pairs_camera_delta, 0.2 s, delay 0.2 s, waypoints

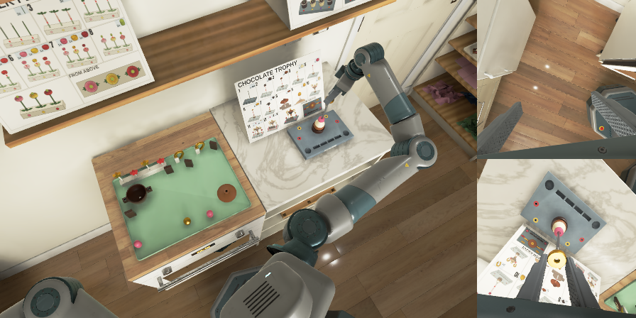R 367 -248 1177, -19 32 93, -55 75 -37, 34. L -646 664 785, 2 46 89, 52 -76 38, 128. Base. Camera 2063, -2 -46 -89

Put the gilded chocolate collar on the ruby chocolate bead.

R: position x=+0 y=+5 z=+9 rotation rx=+0.0 ry=-0.5 rz=-0.5 grip=-7 | L: position x=-1 y=+1 z=+0 rotation rx=+0.1 ry=+0.0 rz=+0.0 | base forward=+0 left=+0 turn_left=+0.1
